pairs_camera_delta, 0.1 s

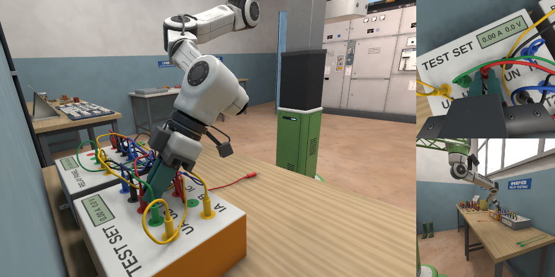R -102 99 402, -48 88 5, -42 -28 86, 11. Base. Camera 335, -6 -95 -31

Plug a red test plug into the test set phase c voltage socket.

position x=+1 y=+0 z=+0 rotation rx=+0.2 ry=+0.1 rz=-0.3 grip=+11 | base forward=+0 left=+0 turn_left=+0.0
